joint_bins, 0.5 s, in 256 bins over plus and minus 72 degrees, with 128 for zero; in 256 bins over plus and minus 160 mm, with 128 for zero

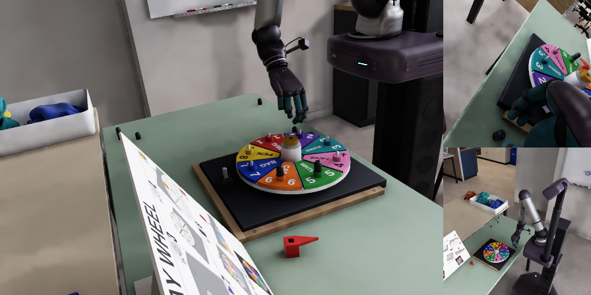R joints 13 40 -13 131 63 48 -173, 300 -7 54, 0 0 -100, 1 100 0, 26, tips 15 26 124, 24 67 125, 6 67 125, -10 40 66, -21 39 59. Torso joints 720. Base. Camera 758 813 448, -25 -86 -45, -93 34 -12

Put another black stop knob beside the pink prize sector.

131 130 131 127 127 126 128 70 128 128 128 128 128 128 128 128 128 128 128 128 128 128 128 128 128 128 128
